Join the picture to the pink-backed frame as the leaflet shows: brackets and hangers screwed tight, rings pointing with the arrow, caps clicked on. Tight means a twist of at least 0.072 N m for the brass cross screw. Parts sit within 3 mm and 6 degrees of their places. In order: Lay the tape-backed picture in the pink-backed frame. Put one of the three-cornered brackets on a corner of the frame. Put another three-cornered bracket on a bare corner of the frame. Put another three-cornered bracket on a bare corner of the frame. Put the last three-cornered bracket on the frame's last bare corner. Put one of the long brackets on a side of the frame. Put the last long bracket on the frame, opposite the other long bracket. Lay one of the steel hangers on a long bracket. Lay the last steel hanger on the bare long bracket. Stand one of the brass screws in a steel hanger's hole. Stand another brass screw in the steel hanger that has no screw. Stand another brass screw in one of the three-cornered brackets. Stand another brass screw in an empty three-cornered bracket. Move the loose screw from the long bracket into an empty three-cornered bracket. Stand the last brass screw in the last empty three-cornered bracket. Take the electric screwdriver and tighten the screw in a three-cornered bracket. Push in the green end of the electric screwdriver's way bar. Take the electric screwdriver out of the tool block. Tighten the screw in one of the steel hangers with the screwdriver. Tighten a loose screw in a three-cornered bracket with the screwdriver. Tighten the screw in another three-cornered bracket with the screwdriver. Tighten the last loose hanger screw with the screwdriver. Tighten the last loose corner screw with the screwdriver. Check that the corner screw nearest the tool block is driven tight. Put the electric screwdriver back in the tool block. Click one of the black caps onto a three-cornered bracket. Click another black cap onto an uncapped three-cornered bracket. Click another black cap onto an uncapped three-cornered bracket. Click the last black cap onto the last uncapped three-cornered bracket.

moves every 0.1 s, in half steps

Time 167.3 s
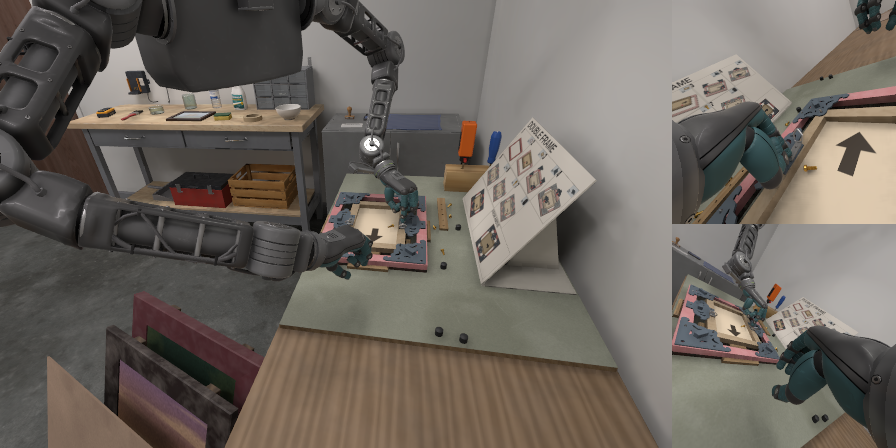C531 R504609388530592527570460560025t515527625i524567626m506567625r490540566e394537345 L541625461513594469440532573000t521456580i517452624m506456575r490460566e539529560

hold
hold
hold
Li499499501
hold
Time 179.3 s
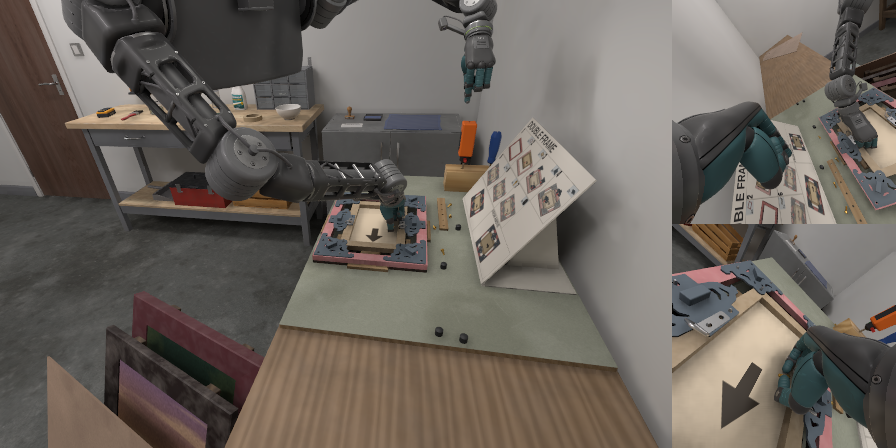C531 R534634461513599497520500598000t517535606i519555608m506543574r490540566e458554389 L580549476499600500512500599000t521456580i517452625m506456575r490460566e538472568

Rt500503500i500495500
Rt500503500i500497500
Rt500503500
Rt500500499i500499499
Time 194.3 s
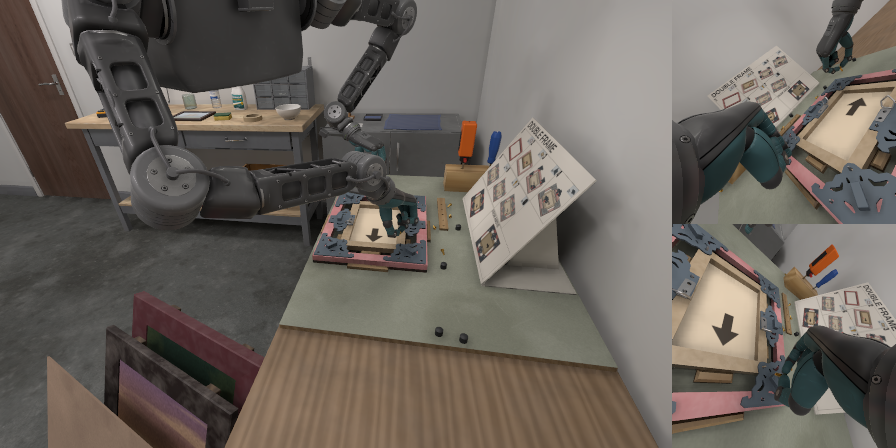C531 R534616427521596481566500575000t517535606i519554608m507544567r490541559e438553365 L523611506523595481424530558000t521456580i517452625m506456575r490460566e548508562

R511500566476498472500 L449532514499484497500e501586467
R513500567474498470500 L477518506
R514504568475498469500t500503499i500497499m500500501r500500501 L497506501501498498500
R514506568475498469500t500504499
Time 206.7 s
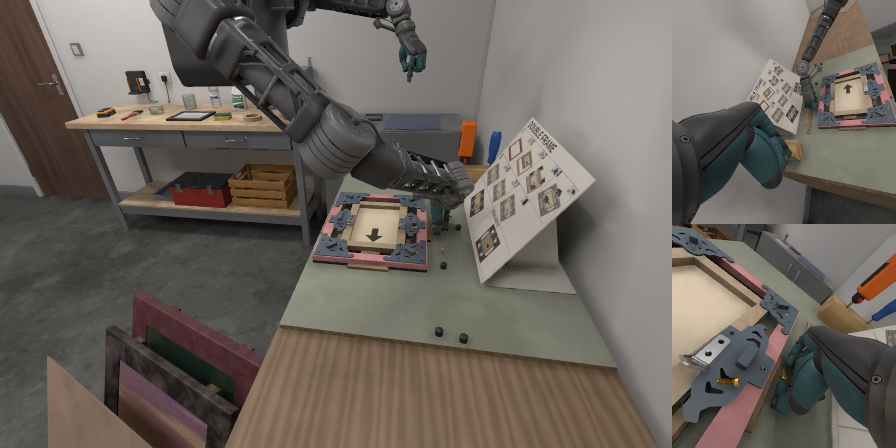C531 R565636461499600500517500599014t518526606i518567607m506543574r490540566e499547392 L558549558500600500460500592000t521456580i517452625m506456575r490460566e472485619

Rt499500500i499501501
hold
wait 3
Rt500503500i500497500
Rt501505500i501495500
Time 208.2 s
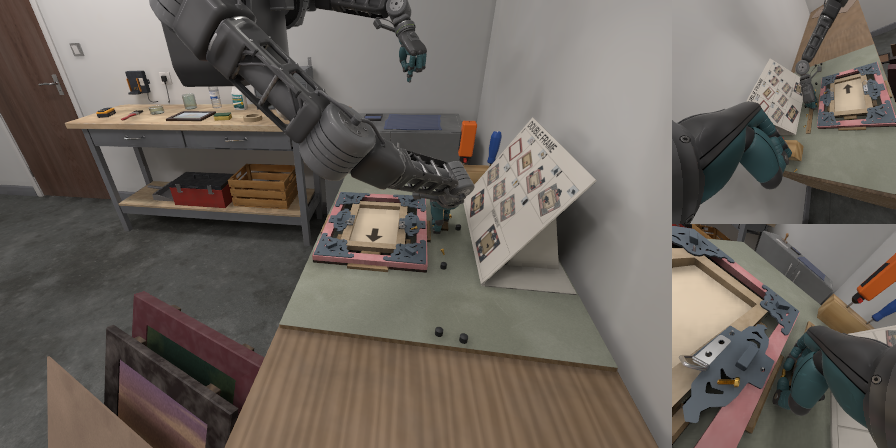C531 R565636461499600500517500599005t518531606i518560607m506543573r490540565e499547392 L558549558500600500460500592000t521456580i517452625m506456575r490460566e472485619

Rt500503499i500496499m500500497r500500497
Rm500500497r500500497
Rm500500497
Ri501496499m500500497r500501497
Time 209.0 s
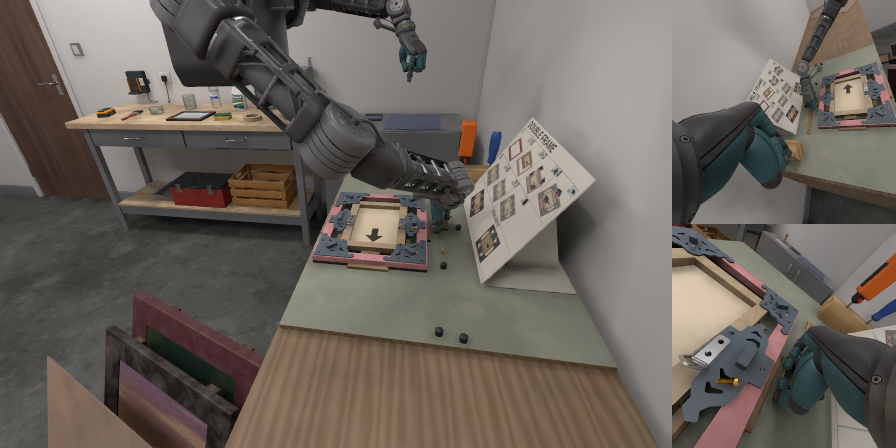C531 R565636461499600500517500599005t518532606i518560608m506543566r490541558e499547392 L558550558500600500460500592000t521456580i517452625m506456575r490460566e472485619

hold
hold
hold
hold
R500496500
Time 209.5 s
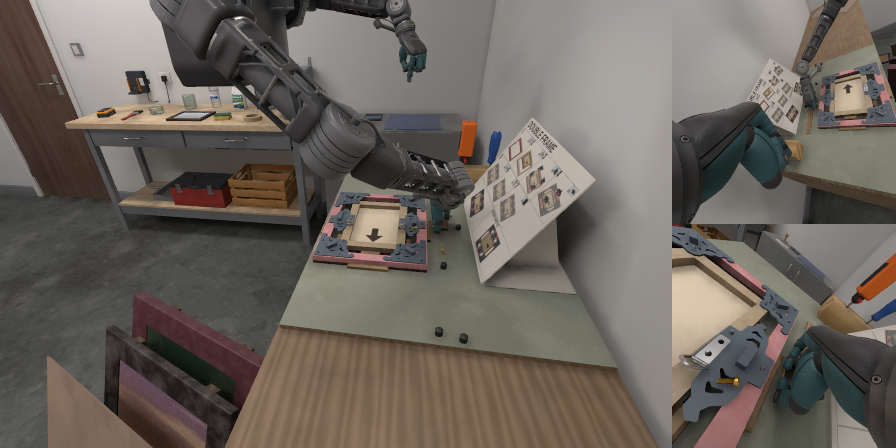C531 R565636461499600500517500599005t518532606i518560608m506544565r490542558e499547392 L558549558500600500460500592000t521456580i517452625m506456575r490460566e472485619

R498490499
R500482500
R500478500
R500476500
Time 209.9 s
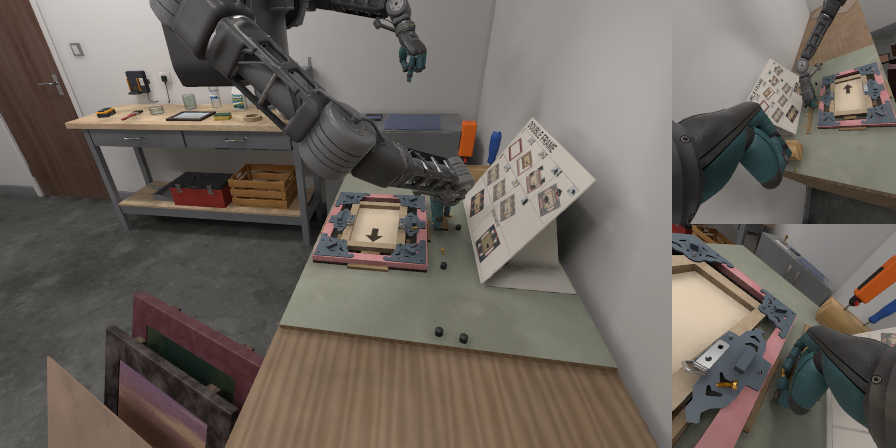C531 R564633461499600500517501599005t518532606i518560608m506544565r490542558e499546390 L558549558500600500460500592000t521456580i517452625m506456575r490460566e472485619

R496474495500498500500
R489472480500494500500
R478472461500488500500
R463476436500478500500
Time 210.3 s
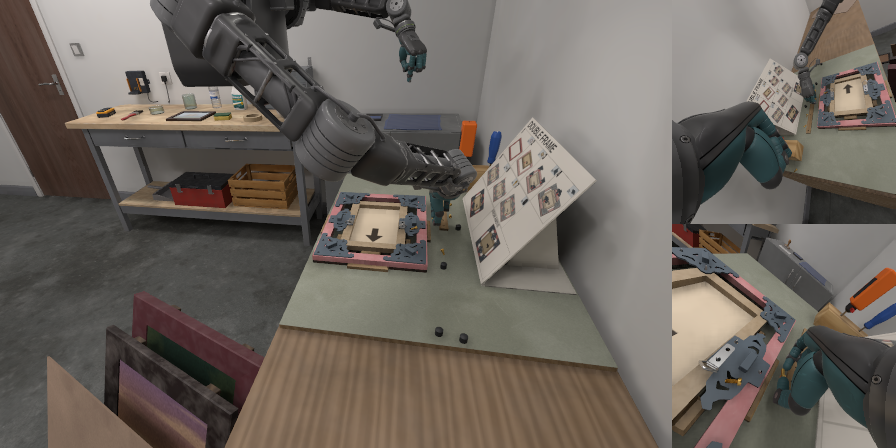C531 R562628457500600499512501599005t518532606i518560608m506544565r490542558e497543383 L558549558500600500460500592000t521456580i517452625m506456575r490460566e472485619

R453482420502468501500
R446488408502462501500e468482437
R445492407500460500500e469480443
R444496404500460500500e468480447
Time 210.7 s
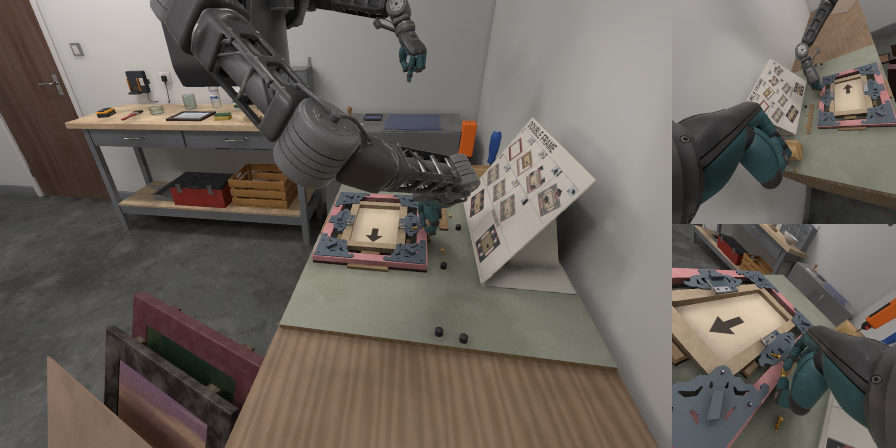C531 R552624439500600500487500599005t518532606i518560608m506544565r490542558e491540370 L558549558500600500460500592000t521456580i517452625m506456575r490460566e472485619

R443500406501460503500
R443502406499460502500
R443502406499460502500
R444506404499460502500
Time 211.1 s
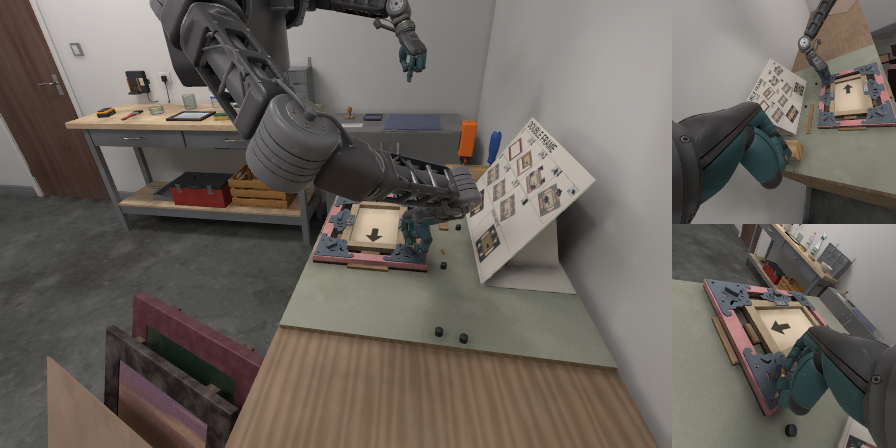C531 R540624420500600500460500592005t518532606i518560608m506544565r490542558e483536361 L558549558500600500460500592000t521456580i517452625m506456575r490460566e472485619

R446510405499460502500
R448516409500462500500e477482473
R450520417500466500500
R462524435499474502500
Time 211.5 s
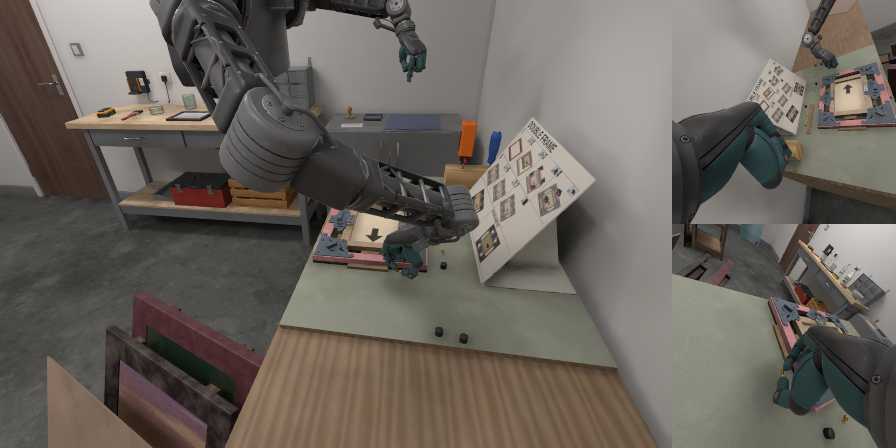C531 R529627401501600500437500577005t518532606i518560608m506544565r490542558e478533355 L558549558500600500460500592000t521456580i517452625m506456575r490460566e472485619

R475528459499484502500
R489526480
R497520493500498500500
R500510500
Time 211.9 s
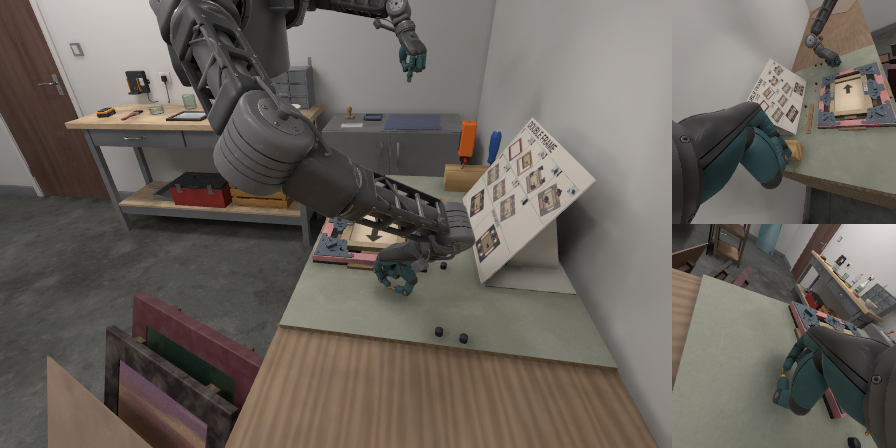C531 R525632395500600500431500573005t518532606i518560608m506544565r490542558e477534355 L558550558500600500460500592000t521456580i517452625m506456575r490460566e472485619

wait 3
R500500500
hold
Rt501502499
hold
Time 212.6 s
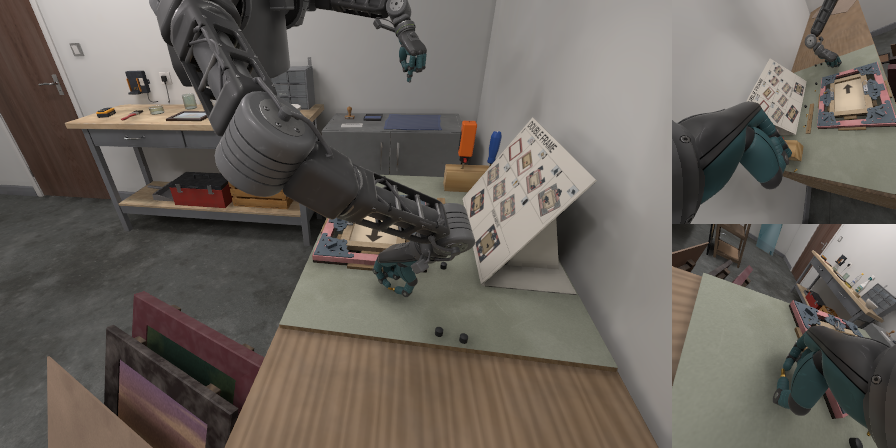C531 R525633395500600500431500573005t518532606i518560608m506544565r490542558e477535355 L558550558500600500460500592000t521456580i517452625m506456575r490460566e472485619

hold
R500502500
R500504500
R499508502
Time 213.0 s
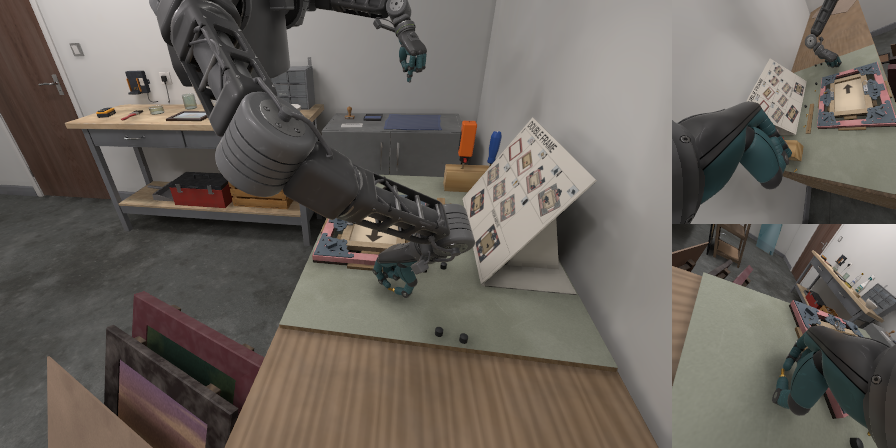C531 R525633395500600500431500573005t518532607i518560608m506544565r490542558e477535356 L558550558500600500460500592000t521456580i517452625m506456575r490460566e472485619

R499510502
R500510500
R500508500
R502508501
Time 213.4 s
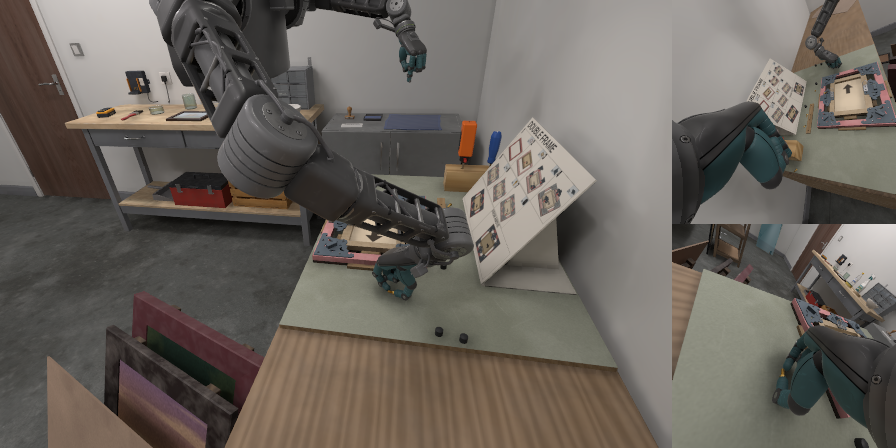C531 R525635395500600500431500573005t518532607i518560608m506544565r490542558e477536357 L558550558500600500460500592000t521456580i517452625m506456575r490460566e472485619

R502510501
R500510500
hold
R500500500
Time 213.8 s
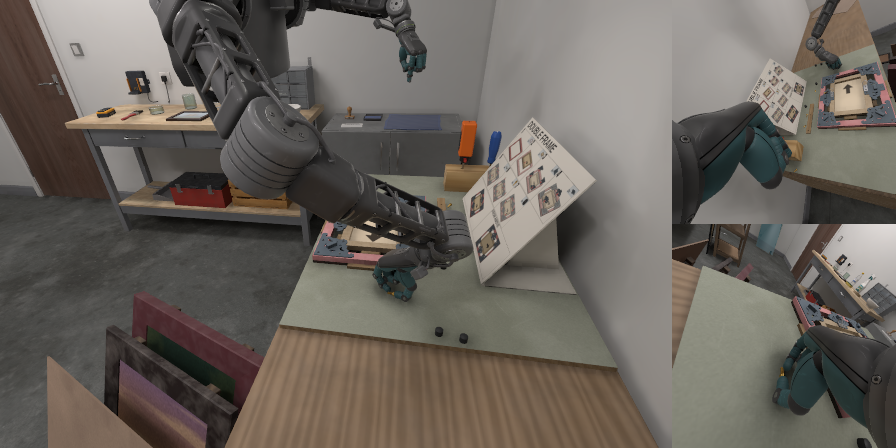C531 R525636396500600500431500573003t518533606i519558607m506544565r490542558e478537357 L558549558500600500460500592000t521456580i517452625m506456575r490460566e472485619

R500498500t499503499i500496499
hold
hold
Rt500502500i500498500
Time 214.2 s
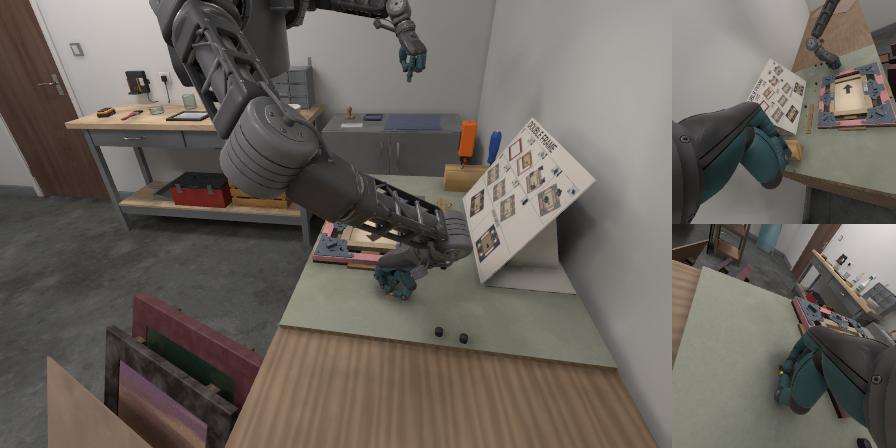C531 R525636396500600500431500573000t518536605i519554606m506544565r490542558e477536357 L558550558500600500460500592000t521456580i517452625m506456575r490460566e472485619

hold
hold
Ri500501500
Rt500496501i499506501m500500502r500499503
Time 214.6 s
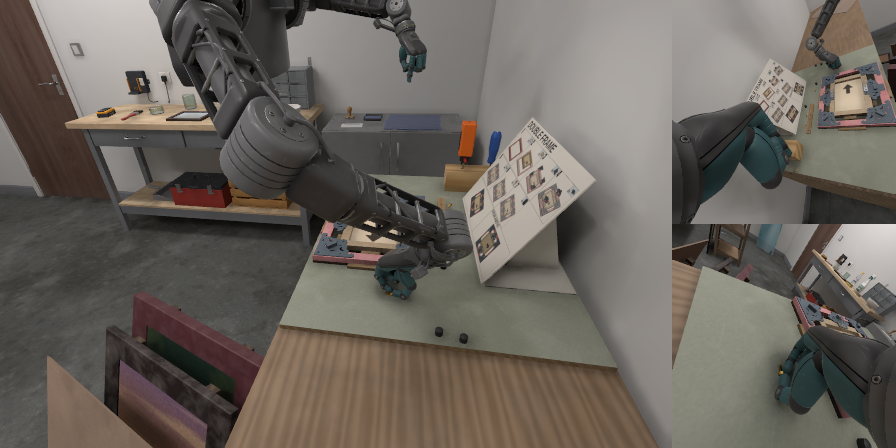C531 R525636396500600500431500573000t518537605i519554606m506544565r490542558e477536357 L558550558500600500460500592000t521456580i517452625m506456575r490460566e472485619

Rt499493499i498512501m500500504r500499505
Rt499490500i498513501m500499508r500499506
Rt500492501r500499505
Rm500500505
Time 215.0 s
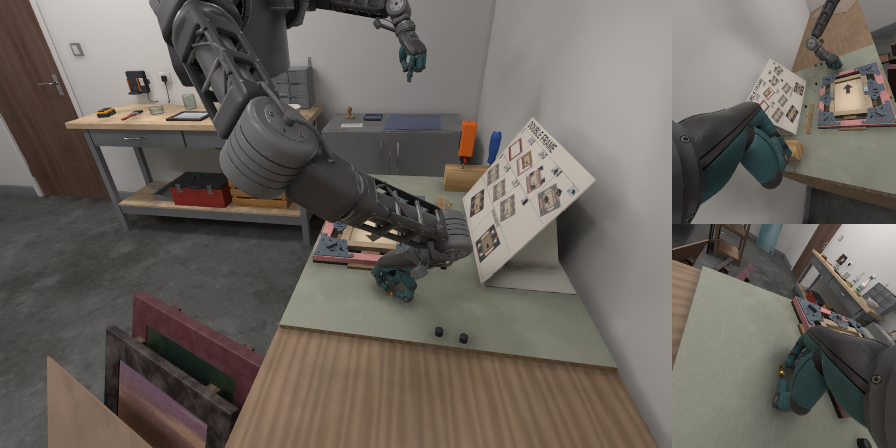C531 R525636396500600500431500573013t517527605i517567608m506543572r490541564e477536357 L558550558500600500460500592000t521456580i517452625m506456575r490460566e472485619

Rt500498501
Rr500500501
hold
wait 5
R500496500499502502500
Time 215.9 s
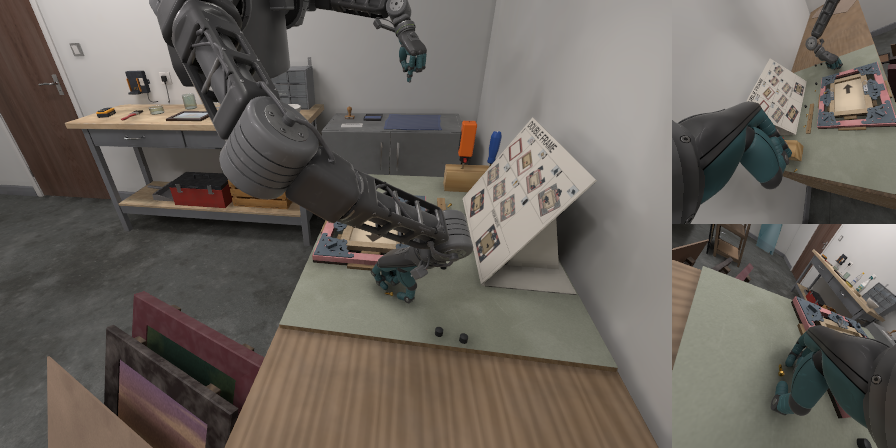C531 R525636396500600500431500573015t517526606i517568608m506544574r490540566e477536357 L558550558500600500460500592000t521456580i517452625m506456575r490460566e472485619

R501488498499504502500
R501484498498510503500
R502486497497520505500
R503490499497528505500
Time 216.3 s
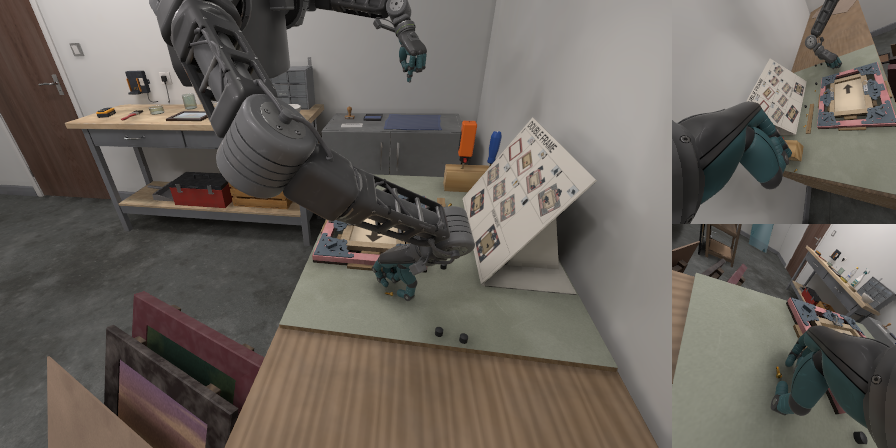C531 R525633395497600499437499578015t517526606i517568608m506544574r490540566e477535356 L558550558500600500460500592000t521456580i517452625m506456575r490460566e472485619

R504496498496534507500
R502500497494536508500
R504500498494538508500
R504500498496538509500
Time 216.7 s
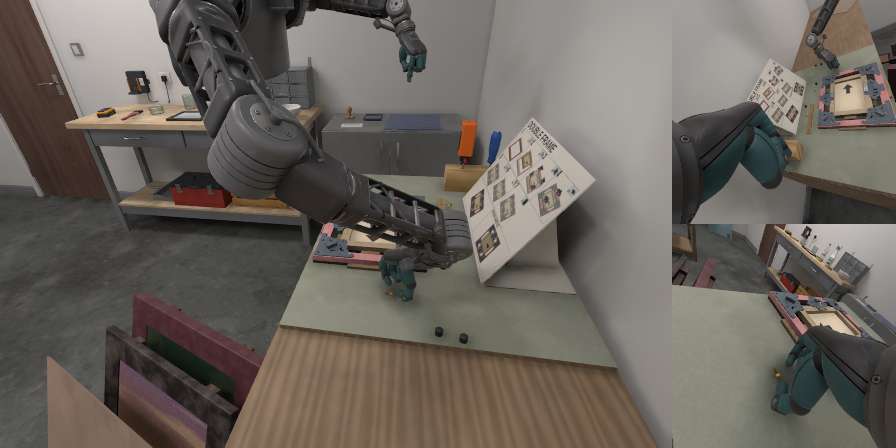C531 R526633395491600496459500591015t517526606i517568608m506544574r490540566e474535355 L558549558500600500460500592000t521456580i517452625m506456575r490460566e472485619

R503500495496538509500
R503500495496538509500
R503500495499538509500
R505500496499536509500e491494492
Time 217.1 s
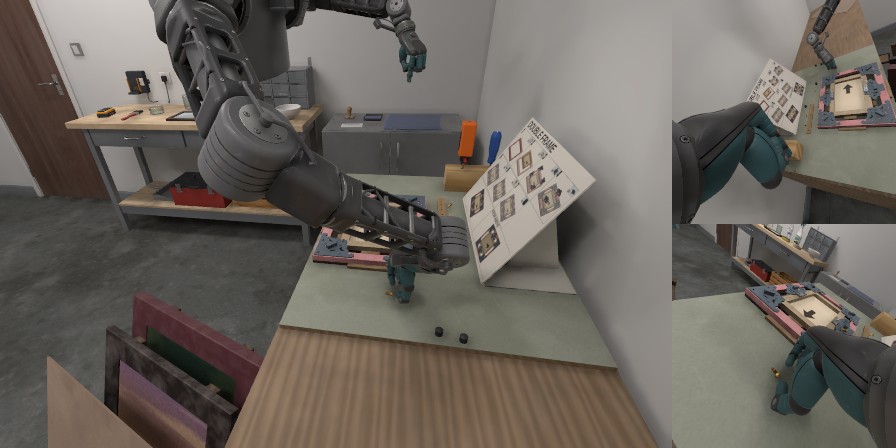C531 R526633394483599497485500599015t517526606i517568608m506544574r490540566e471535353 L558550558500600500460500592000t521456580i517452625m506456575r490460566e472485619

R505500496499536509500
R505500496500538510500
R502500497500538510500
R501500496502538508500
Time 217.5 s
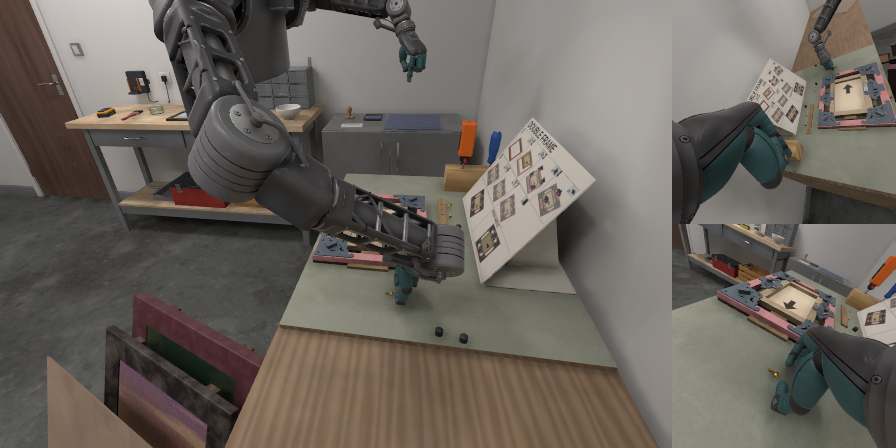C531 R527633393476597502512501599015t517526606i517568608m506544574r490540566e469535352 L558550558500600500460500592000t521456580i517452625m506456575r490460566e472486619

R503500495502536508500
R504500493503536509500
R503502495503538509500
R502500494504538508500
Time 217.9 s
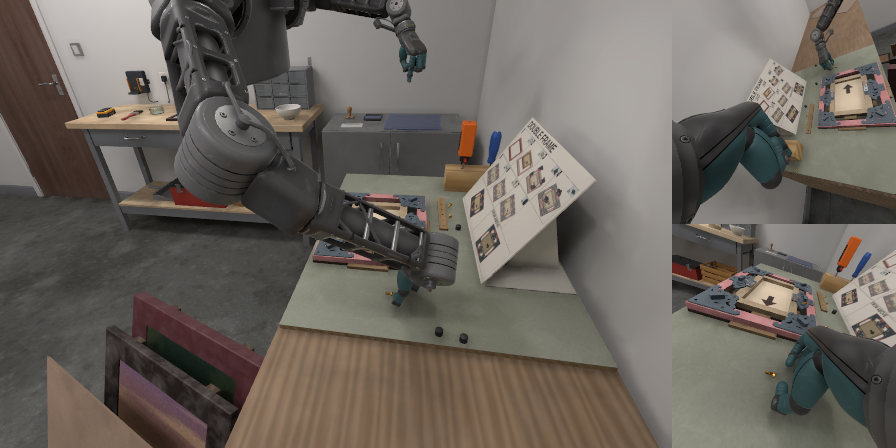C531 R528633393471595511538501593015t517526606i517568608m506544574r490540566e465535350 L558549558500600500460500592000t521456580i517452625m506456575r490460566e472486619

R502500494504538508500
R503500495506536509500e484492492
R503502495506536509500
R503502492505534506500
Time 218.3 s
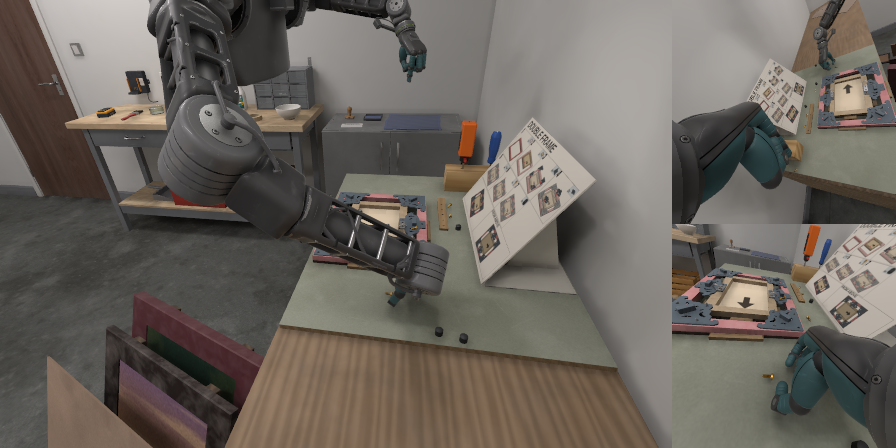C531 R528633392470593522561501579015t517526606i517568608m506544574r490540566e462533349 L558549558500600500460500592000t521456580i517452625m506456575r490460566e472485619

R499502494505530506500
R499500497505522503500
hold
R500500500500502500500
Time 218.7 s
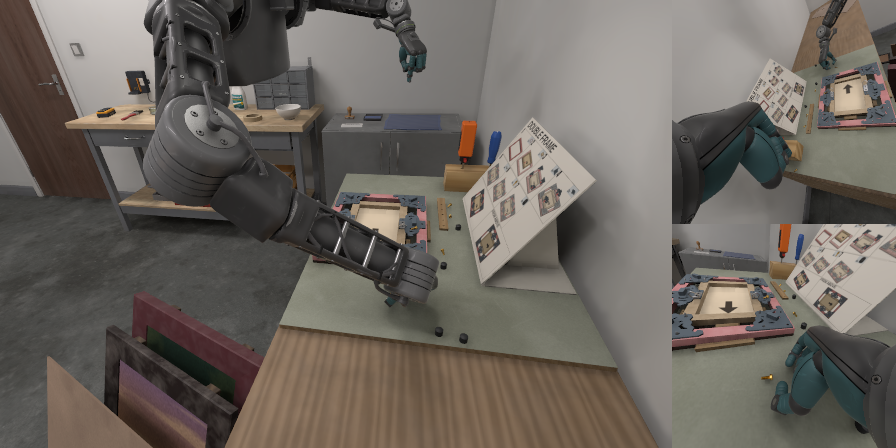C531 R528633391471591530573501569015t517526606i517568608m506544574r490540566e458533348 L558550558500600500460500592000t521456580i517452625m506456575r490460566e472486619

hold
hold
hold
R500500500500498500500t500501500i500499500
R499500502500492500500t500503499i500497499m500500498r500500498
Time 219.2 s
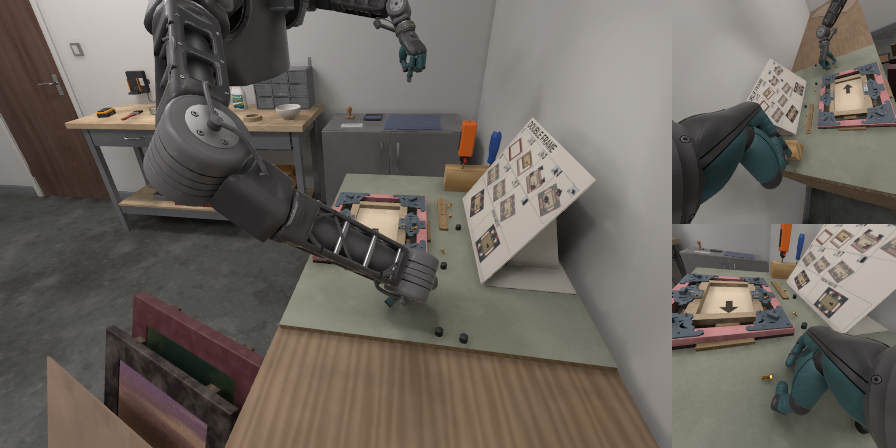C531 R528633391471591529572501570014t517526606i517568608m506544574r490540566e459533348 L558550558500600500460500592000t521456580i517452625m506456575r490460566e472486619

R495500504500486500500t500501500i500499500m499500500r501500500
R493502507500480500500t500503499i500497499m500500499r500500499
R491504506500478500500t500499500i500499500m500500501r500500501
R491504506500476500500t500502499i500497499m500500499r500500499
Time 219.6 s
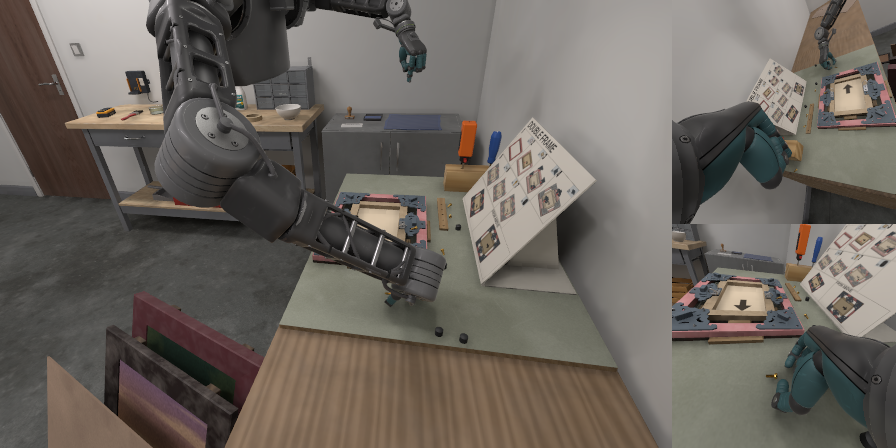C531 R526633392467591525561501579011t517528606i517566607m506544573r490540565e461534349 L558550558500600500460500592000t521456580i517452625m506456575r490460566e472486619

R491502506500476500500t500499500i500500501m500500501r500500501
R493502507500478500500t500502500i500498500m500500499r500500499
R494502505500478500500t500500501i500499500m500500501r500500501
R494502505499478502500t501503500i501497499m500500499r500500499
